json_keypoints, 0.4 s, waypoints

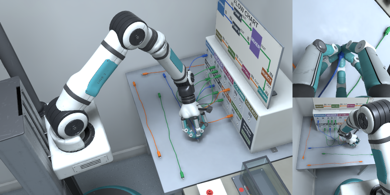R 536 -10 41, -4 -56 -83, -93 32 -18, 10, tips 0 -14 144, 13 -5 144, 8 10 143, -7 10 144, -12 -5 144. Camera 163 -771 1170, 16 68 -72, 94 -33 -10
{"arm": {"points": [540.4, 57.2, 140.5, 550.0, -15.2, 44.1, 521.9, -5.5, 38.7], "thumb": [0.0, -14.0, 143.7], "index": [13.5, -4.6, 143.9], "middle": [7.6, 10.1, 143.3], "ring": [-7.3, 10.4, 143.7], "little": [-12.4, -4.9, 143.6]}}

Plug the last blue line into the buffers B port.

{"arm": {"points": [540.2, 60.8, 146.6, 544.9, -12.7, 51.4, 526.3, -6.4, 47.7], "thumb": [0.0, -12.8, 143.1], "index": [9.0, -3.1, 141.6], "middle": [5.1, 7.6, 141.6], "ring": [-4.9, 6.5, 141.3], "little": [-8.1, -2.8, 141.2]}}
